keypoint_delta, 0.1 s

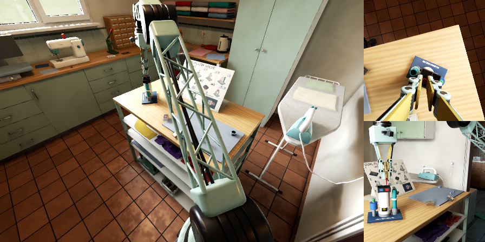R -262 405 1060, -7 100 -5, -43 1 90, 12. Camera 642, 0 64 77, 100 0 0

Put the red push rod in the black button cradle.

R500501499495501513505500491
